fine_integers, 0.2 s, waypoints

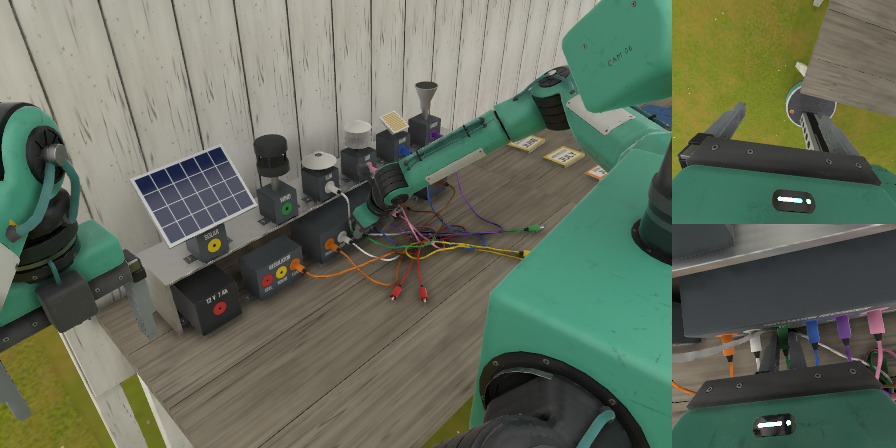R 721 -335 56, 51 -4 -86, -7 -100 0, 13. L 413 389 453, 0 0 -100, 0 -100 0, 110. Base. Camera 18 453 814, 58 -58 -57, -73 -68 -5
72120,-33463,5633,30103,-1045,8205,1338,41255,38905,45329,-31372,-9,-74,11000,0,0,0

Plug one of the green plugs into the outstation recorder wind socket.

71917,-33387,5713,30045,-1054,8462,37,41288,38918,45303,-31361,-14,-70,11000,-24,5,-2
